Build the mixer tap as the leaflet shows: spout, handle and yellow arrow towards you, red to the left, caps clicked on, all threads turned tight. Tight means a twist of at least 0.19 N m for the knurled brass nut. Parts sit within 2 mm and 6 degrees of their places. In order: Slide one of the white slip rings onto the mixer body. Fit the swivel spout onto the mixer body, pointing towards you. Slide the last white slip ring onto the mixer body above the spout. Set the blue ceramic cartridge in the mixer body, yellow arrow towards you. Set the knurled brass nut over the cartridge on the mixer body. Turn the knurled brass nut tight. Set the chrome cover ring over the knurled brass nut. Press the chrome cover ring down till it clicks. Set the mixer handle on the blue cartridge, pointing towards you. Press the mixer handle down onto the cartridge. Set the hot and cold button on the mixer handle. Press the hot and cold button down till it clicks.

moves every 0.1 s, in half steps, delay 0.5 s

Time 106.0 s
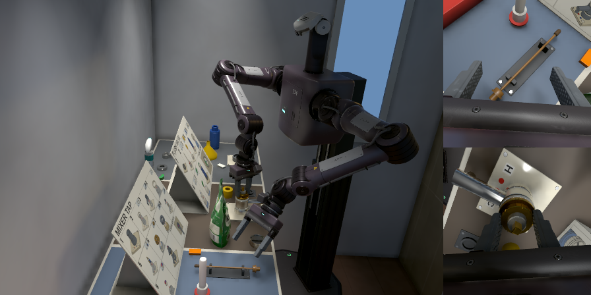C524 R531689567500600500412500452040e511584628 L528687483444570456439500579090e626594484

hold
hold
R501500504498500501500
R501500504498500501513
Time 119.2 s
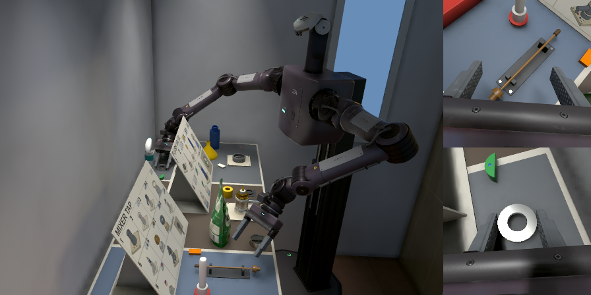C524 R439710656484569430403500522050e517616707 L528687484444570456439500579090e626594484

R498402512
R497394514
R499394513500498500500
R501394513
R503392512
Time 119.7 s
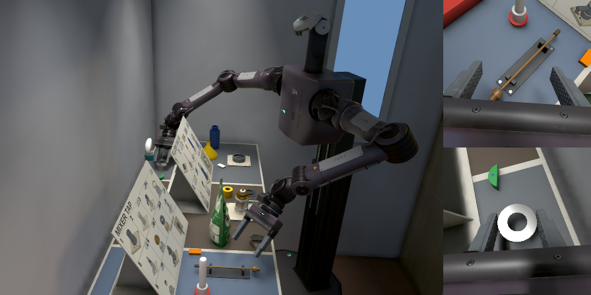C524 R438701657484570430403500523050e518612710 L528687484444570456439500579090e626594484

R505392507
R509394501500498500500
R514396492
R518396486
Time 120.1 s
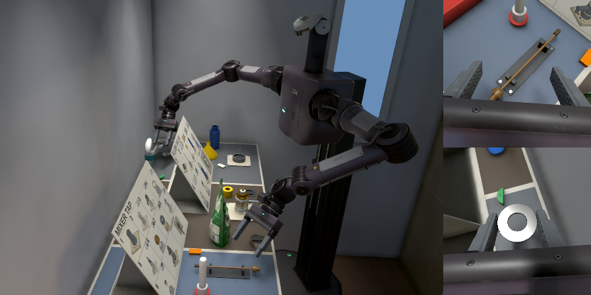C524 R437677660484570430403500522050e522601717 L528687484444570456439500579090e626594484

R525398477500498500500
R530402468
R539410458499498498500e512470504
R546418449e513476506
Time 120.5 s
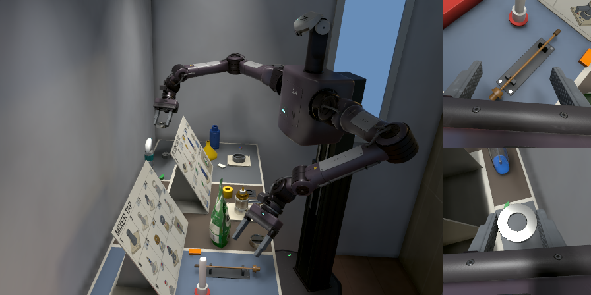C524 R439653661484570430402499522050e526593720 L528687484444570456439500579090e626594484

R553430440500498500500
R559442433
R565454426500498500500
R568466423
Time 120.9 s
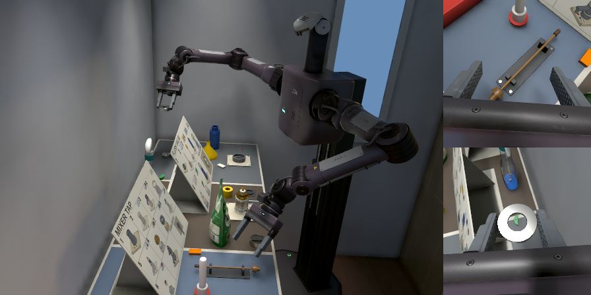C524 R444630655484569430402500521050e529587722 L528687484444570456439500579090e626594484

R570478422
R572490422
R573500419498498501500
R575508418e493490492
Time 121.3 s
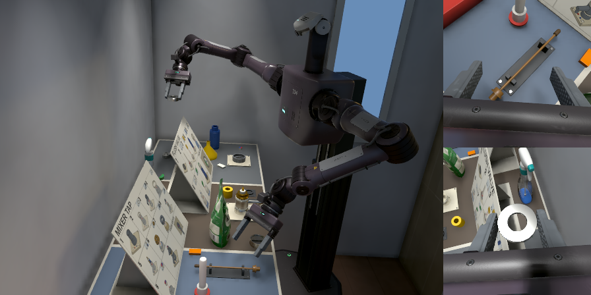C524 R456615641486570430402500520050e532584724 L528687484444570456439500579090e626594484

R575518423500498500500
R573524425
R573532425497498499500
R572538428
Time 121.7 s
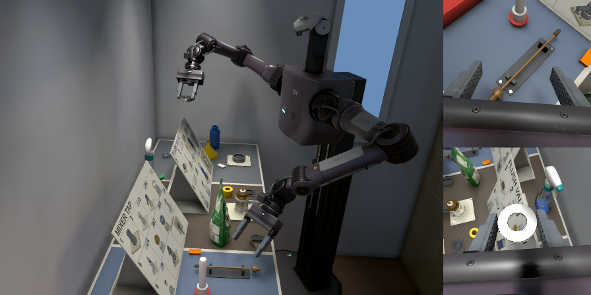C524 R472611623486570430402500520050e532583724 L528687484444570456439500579090e626594484

R571544430500498500500
R570550433e461488457
R570556438500498500500e462488453
R567558441498498501500
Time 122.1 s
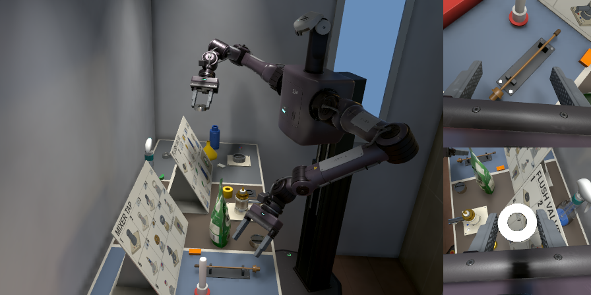C524 R488615605487570430402500519050e529582721 L528687483444570456439500579090e626594484

R564564444
R563570447
R560576450500498500500
R557580454
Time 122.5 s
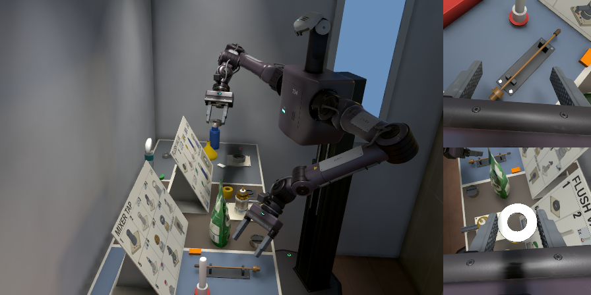C524 R503626589488570430402500517050e522580714 L528687483444570456439500579090e626594484

R551588460e465534430
R545592467498498501500
R537598474
R527600483
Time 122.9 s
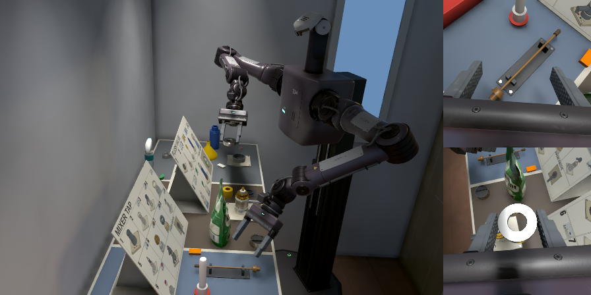C524 R517640576488570429401500517050e512581700 L528687483444570456439500579090e626594484

R516590491
R506574500e500542489
R501554504
R501536504
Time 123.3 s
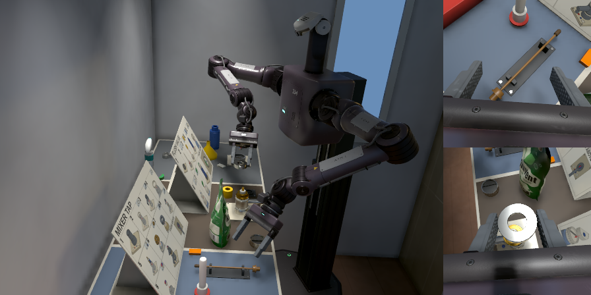C524 R528660567489569429401500515050e504589684 L528687483444570456439500579090e626594484

R501520504
hold
hold
hold
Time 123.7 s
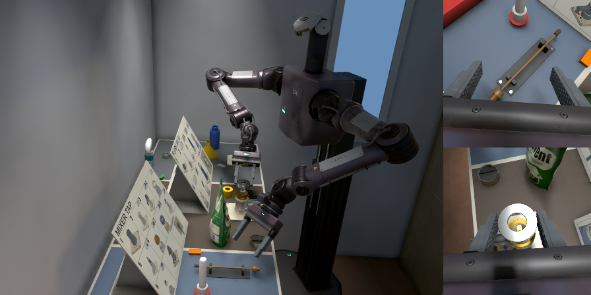C524 R531679565489569429401500515050e502603677 L528687483444570456439500579090e626594484

hold
hold
hold
R501502504
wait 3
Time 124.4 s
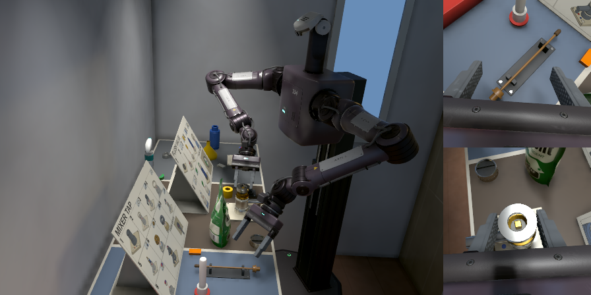C524 R531682565489569429401500515050e502606677 L528687483444570456439500579090e626594484

R501506502
R499512503
R501514504
R501512502
R501512502
R503514501
R503510501
hold
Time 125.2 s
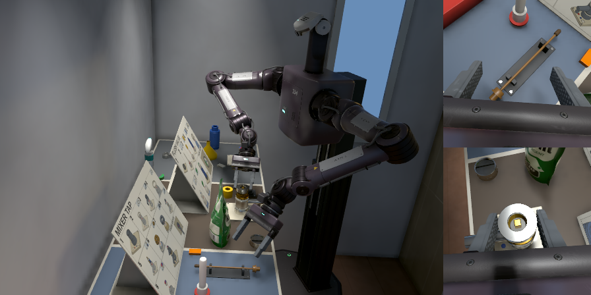C524 R531683565489569429401500515050e502606678 L528687483444570456439500579090e626594484

hold
R501506504
R501508504500500500513
R501506502
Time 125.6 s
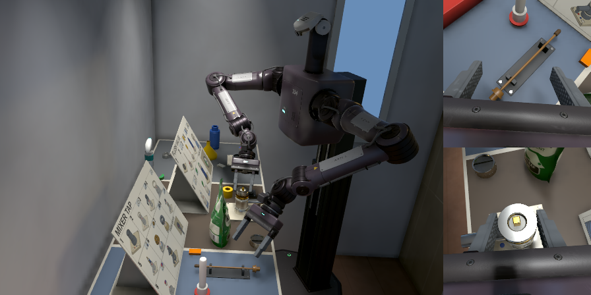C524 R531686565489569429401500515050e503608677 L528687483444570456439500579090e626594484

hold
hold
R501498502504500499500
R503488501518498497500
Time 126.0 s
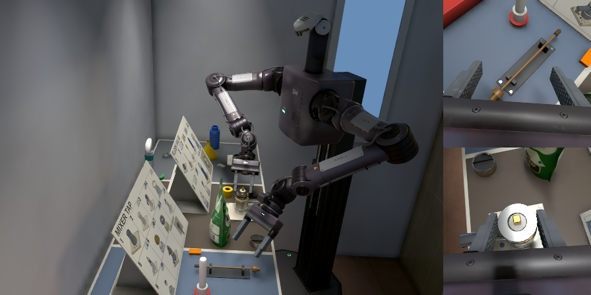C524 R531687566489569429401500515050e503609677 L528687483444570456439500579090e626594484

R502478499535498495470
R500482500549500493500
R500492504558500494500
R501500508562502493500e514446369
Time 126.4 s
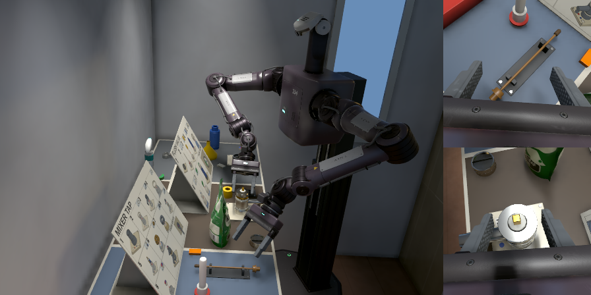C524 R531687566489570429401500515063e503609677 L528687483444570456439500579090e626594484

R502504510562502493500
R503504512555500493500e535466389
R504502511545500493496e537464410
R503500507525500497500e526472446
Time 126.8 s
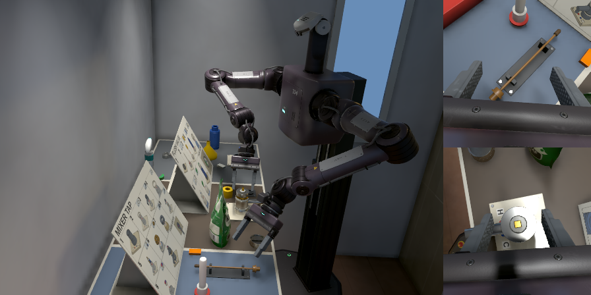C524 R531684565494587452401500514063e501601664 L528687483444570456439500579090e626594484

R501502504
R500508504
R499510503
R501516502
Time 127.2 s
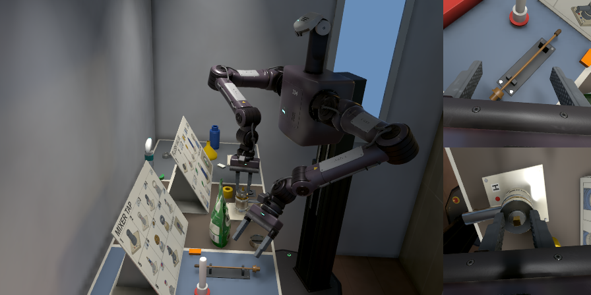C524 R531684567499600493401500515029e506591638 L528687483444570456439500579090e626594484

R503520501500500500500
R503522501
R503532501
R503540501
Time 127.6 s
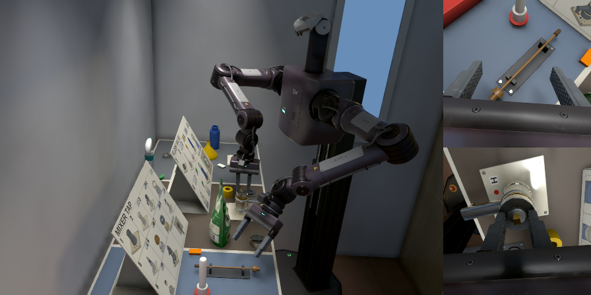C524 R531685567500600500401500515029e509588632 L528687484444570456439500579090e626594484

R503546501
hold
R497504499
L497504499
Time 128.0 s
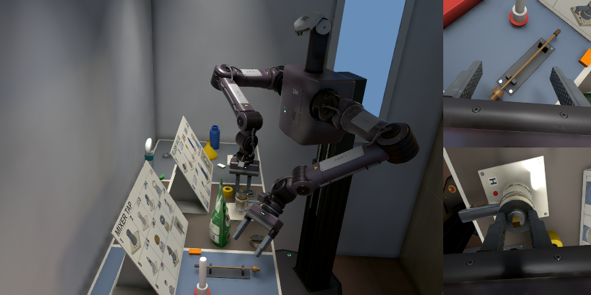C524 R531686567500600500401500515029e509589631 L528687484444570456439500579090e626594484

hold
R503504503
hold
hold
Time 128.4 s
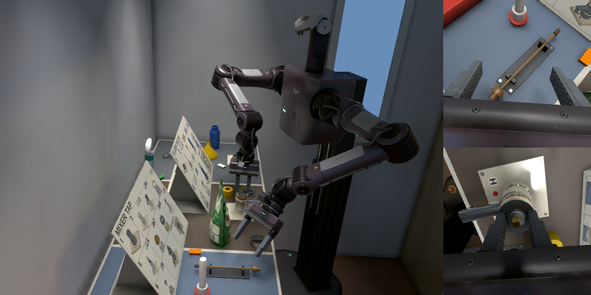C524 R531686567500600500401500515029e509589631 L528687484444570456439500579090e626594484

R503490503e502486499
R503468503e506460500
R501444502e507446506
R501432504500500500531e508444510
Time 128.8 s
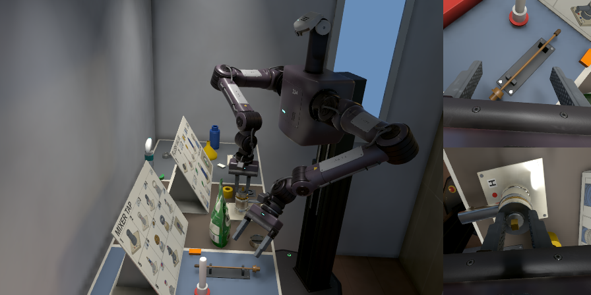C524 R530686567500600500401500515029e509589631 L528687483444570456439500579090e626594484

R489424515498502501500e503440529
R471420531496504501500e501432551
R454424546496508500500e499432572
R442434555494508500500e495450584
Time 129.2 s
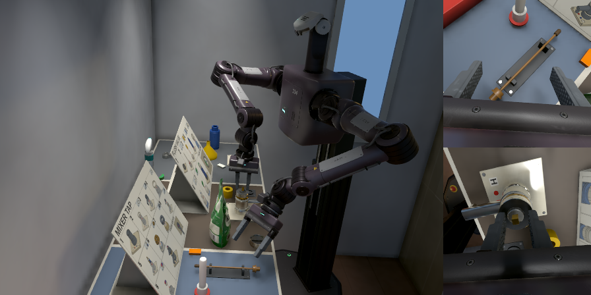C524 R530681567500600500401500515029e509585631 L528687483444571456439500579090e626594484

R438444559494508500500
R435450563494508500500
R434454565493510503500
R432458568493510503500
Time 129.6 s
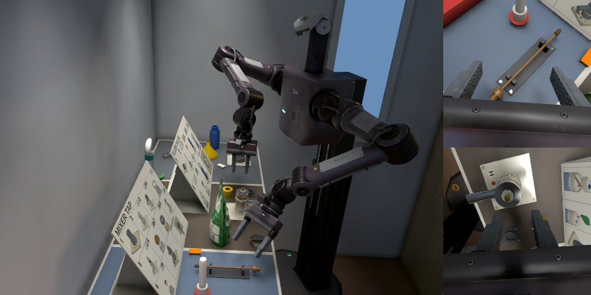C524 R526664571499600498401500517045e510571638 L528687483444570457439500579090e626594484

R430462567494510502500
R430464567494510502500
R429466570493512503500e522490575
R429468570491512504500e532478569
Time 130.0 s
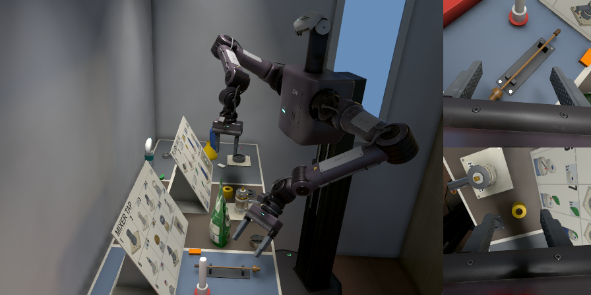C524 R511651584498600493403500524060e509563658 L528687483444570457439500579090e626594484

R429470571493512503500e530486563
R429472571493512503500e523502558
R428478574493512503500e520508555
R429480576491510506500
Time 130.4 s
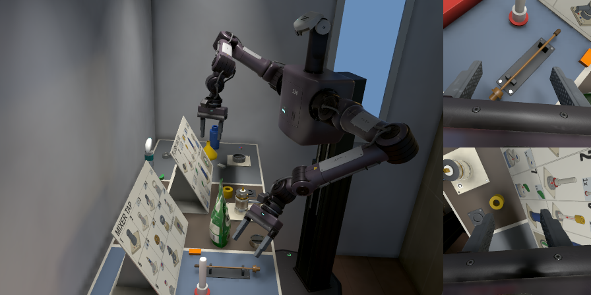C524 R496642599496599487405500531060e511562677 L528687483444570456439500579090e626594484

R432486577491510506500
R432490579493512505500
R432494579493512505500
R434500583493512505500
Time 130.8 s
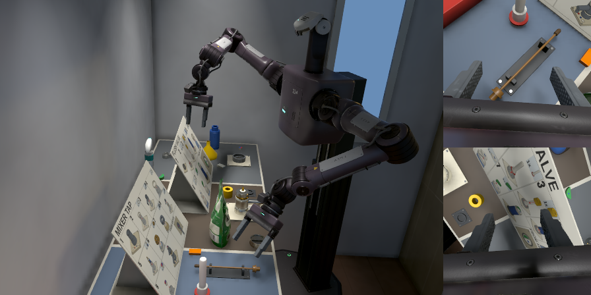C524 R479635614492598481408501540060e517560692 L528687483444570456439500579090e626594484

R439508585493512505500
R444516585493510505500
R450526585493510505500
R456536589493510505500
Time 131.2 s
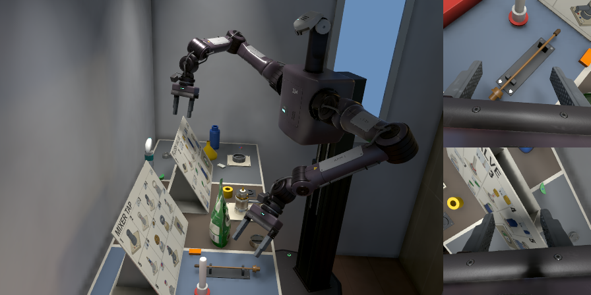C524 R463632632487596476412500548060e521563703 L528687484444570456439500579090e626594484

R463544586493510505500
R471554583496510506500
R480564579496510506500
R489570575495508504500e520552533
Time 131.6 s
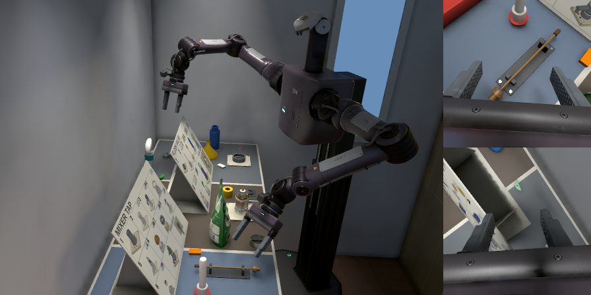C524 R450634650482594472416500555060e524569711 L528687484444570456439500579090e626594484

R497576572495508504500e521550530
R503582566495508504500
R506586558495508504500
R511588554495508504500
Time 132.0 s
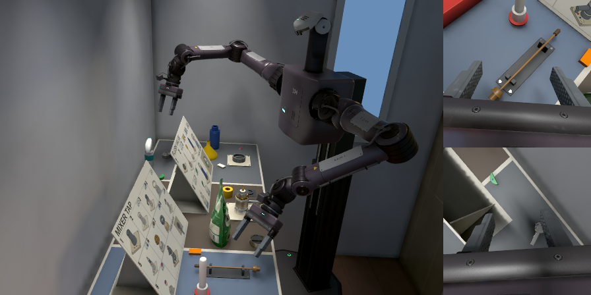C524 R442645669477592469421500561060e527576718 L528687484444570456439500579090e626594484

R512590547498506505500 L502502499
R512592536498506505500
R507584523497504503500
R502568510496504501500e491524495
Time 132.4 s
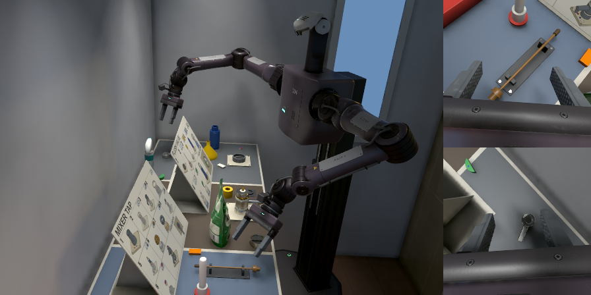C524 R441662685472590467425501566060e531586724 L528687484444570456439500579090e626594484

R501542502e493522499
R502518499e497508499
R502502499501500502500
hold
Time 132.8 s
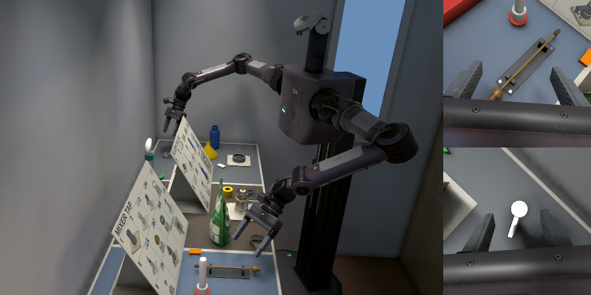C524 R443682694468589467428500569060e535593728 L528687484444570456439500579090e626594484

hold
hold
R491526488
R482552477
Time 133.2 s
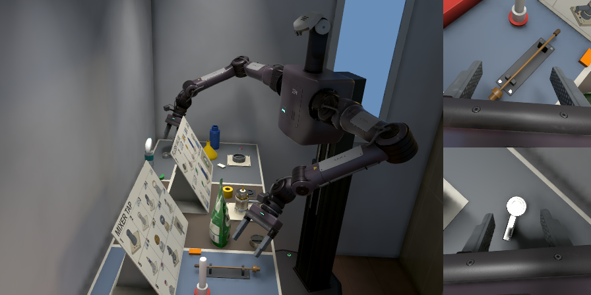C524 R443690695468588466429501570060e534597727 L528687484444570456439500579090e626594484

R481560475
R485554480
R494546490
R499538496
R499534498
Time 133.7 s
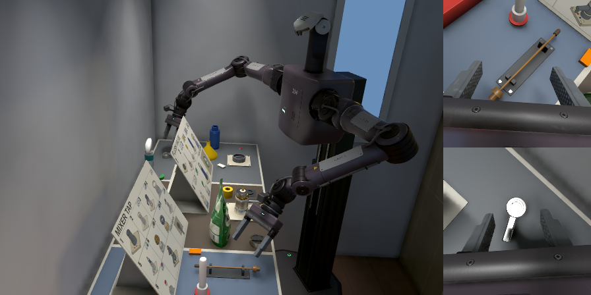C524 R442692694467588466429500570060e533597726 L528687484444570456439500579090e626594484

R499532498
R502520499
hold
R503500501
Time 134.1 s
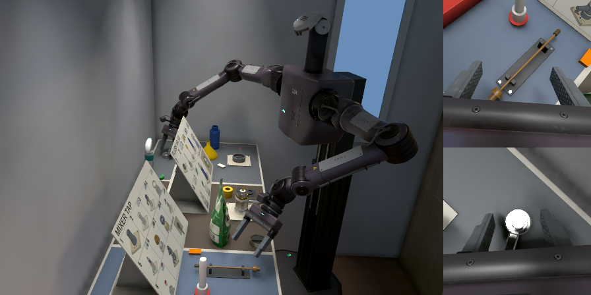C524 R438704690467588466429500570060e525602720 L528687484444570456439500579090e626594484

R501500502500500500474
hold
hold
hold
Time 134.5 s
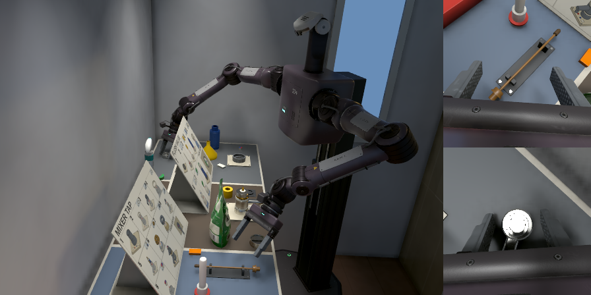C524 R438710689467588466429500570060e523605718 L528687484444570456439500579090e626594484

hold
hold
hold
hold
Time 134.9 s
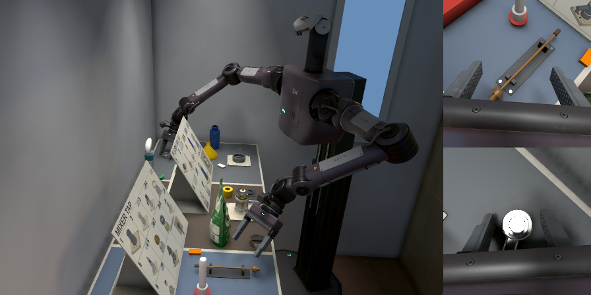C524 R438710689467588466429500570060e523605718 L528687484444570456439500579090e626594484

R503500501500500500495
hold
hold
hold
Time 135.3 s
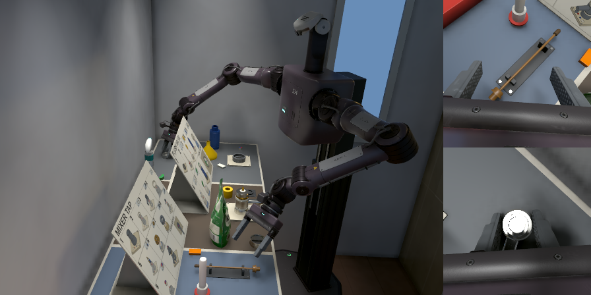C524 R438710689467588466429500570039e523605718 L528687484444570456439500579090e626594484

R500472500
R499440498500502500500
R499416496
R498402494500502500500
R493394492500504500500
R491394488
R491396482500504500500
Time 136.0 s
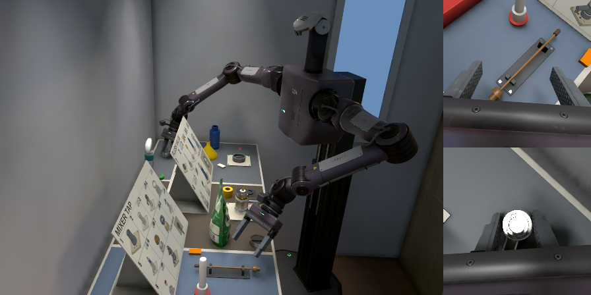C524 R438706689467588466429500570039e524603719 L528687484444570456439500579090e626594484

R493398477e501470497
R494398470500504500500e499468496
R498400462500504500500e494468491
R503406454500504500500
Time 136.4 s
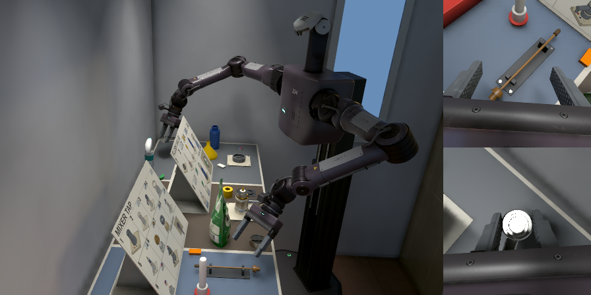C524 R437684688466588467431500572039e529596723 L528687484444570456439500579090e626594484

R507410448500506500500
R514418438500506500500
R523424428500504500500
R532434423500504500500
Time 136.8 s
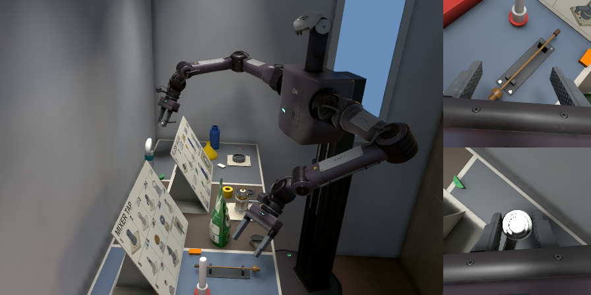C524 R435661682465588468433500574039e531590724 L528687484444570456439500579090e626594484

R540446417500506500500
R546460417500506500500
R552470415499506498500e485474478
R558478414499506498500e485476478
